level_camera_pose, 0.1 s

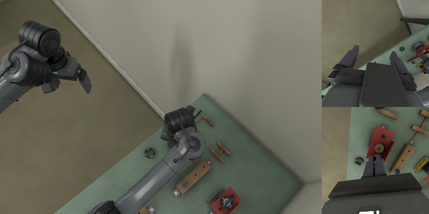R 48 811 248, 0 100 1, 94 0 -35, 8. L -282 616 377, 0 100 0, 99 0 -16, 94. Base. Camera 910, 0 90 44, 100 0 0
R512703312500600501594500465008 L429654344500600500599500484094 B500500500

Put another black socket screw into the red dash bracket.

R512703312500600501594500465000
